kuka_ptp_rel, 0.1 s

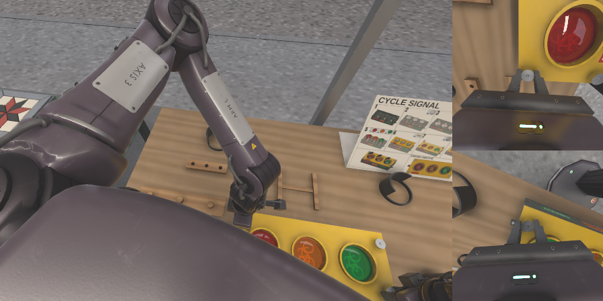R joints 36 91 -72 123 -58 -18 73, 279 -373 108, 0 0 -100, -70 72 0, 25. L joints 97 11 -132 122 -51 -14 -59, 276 60 108, 0 0 -100, -96 -29 0, 25. Torso joints 846. Base. Camera 115 29 743, 47 25 -85, 47 -88 0

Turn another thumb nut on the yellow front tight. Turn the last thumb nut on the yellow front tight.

R: PTP_REL {A1 -0.28, A2 0.14, A3 0.18, A4 -0.27, A5 0.30, A6 0.65, A7 10.96}
R: GRIP(19.2)
L: PTP_REL {A1 0.81, A2 -0.86, A3 -0.85, A4 0.03, A5 1.09, A6 0.39, A7 -10.27}
L: GRIP(19.2)
